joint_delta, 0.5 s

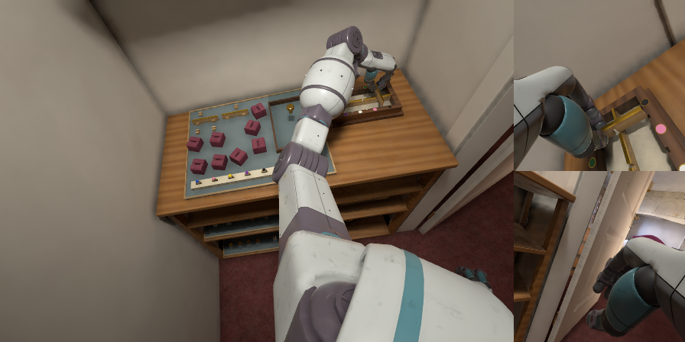R joints 1 28 -43 109 -72 -47 104, 428 -70 623, 56 13 -82, 83 -17 53, 30, tips 21 33 154, 30 83 155, 6 83 154. L joints 66 28 -12 59 63 -73 -60, 901 379 873, 15 -3 -99, -62 78 -12, 0, tips 19 -47 153, 27 -65 155, 6 -68 154. Torso joints 494. Base. Camera 61 249 1604, 38 40 -83, 51 -84 -18

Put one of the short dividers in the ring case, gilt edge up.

R500500500501500500500500t500500500i500500500m500500500 L500500500499499501500500t506476491i501517493m500506497 B500500500
